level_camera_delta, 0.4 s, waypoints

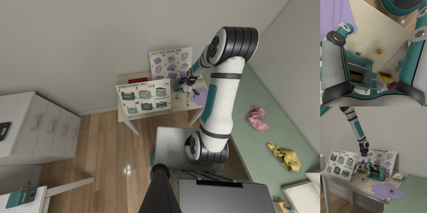R 225 798 517, 0 100 0, -96 0 28, 150, tips 0 -80 147, 113 -37 128, 50 68 147, -50 69 147, -109 -35 133. Base. Camera 921, 0 90 44, 100 0 0

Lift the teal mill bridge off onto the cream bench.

R500492512500510500472t500510500i499501501m490486500r510485500l496499496
